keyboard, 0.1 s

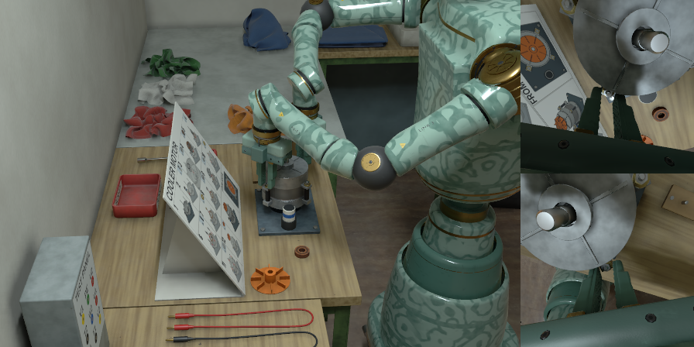R 106 832 1396, 1 100 -1, -59 1 81, 16. L 9 831 1285, -1 100 0, 85 1 -53, 16. Base. Camera 946, 0 53 85, 100 1 0

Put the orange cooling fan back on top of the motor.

R> r4 z8 L> r5 z8
